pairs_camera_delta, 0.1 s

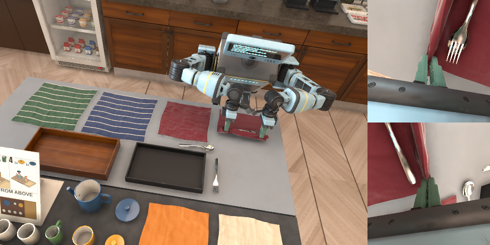R 221 29 1315, -12 83 55, -10 54 -84, 2. L 402 62 1306, -10 83 55, 11 -54 83, 7. Base. Camera 1010, 9 -68 -73

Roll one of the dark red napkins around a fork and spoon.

R: position x=+1 y=-11 z=+6 rotation rx=-3.6 ry=-0.1 rz=-0.1 grip=-2 | L: position x=+1 y=-11 z=+6 rotation rx=-3.3 ry=-0.6 rz=+0.1 grip=-1 | base forward=+0 left=+0 turn_left=+0.0
